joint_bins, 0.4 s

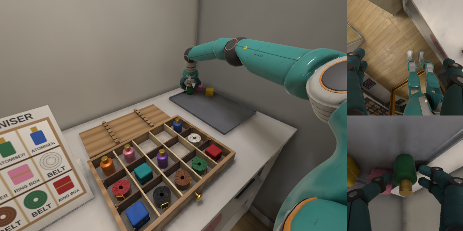R joints 56 87 -97 29 122 -55 -42, 282 -877 892, -2 -37 -93, 100 -8 1, 44, tips 0 -31 145, 12 30 147, -12 30 147. L joints 101 65 -78 98 -75 90 -35, 465 201 1062, 1 0 -100, 0 -100 0, 126, tips 0 75 145, 12 -74 147, -12 -74 147. Torso joints 487. Base. Camera 307 32 1323, 7 -81 -58, -100 -8 -2

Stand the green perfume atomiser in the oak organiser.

128 128 128 128 128 128 128 63 128 132 128 128 124 128 128 124 128 128 128 128 128 128 128 128 255 128 128 128 128 128 128 128 128 128 128 128 128 128
